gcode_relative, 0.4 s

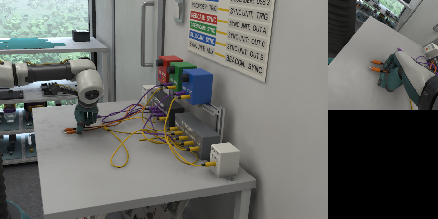R 361 -494 1, -13 5 -99, 37 93 0, 6, tips 17 31 106, 18 63 108, 6 43 74, -10 40 66, -22 39 60. Base. Camera -37 -1670 494, 50 81 -31, 85 -52 3

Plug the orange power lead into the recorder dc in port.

G91 G1 X-0.8 Y0.6 Z-6.8 A0.0 B0.0 C0.0 S6.5
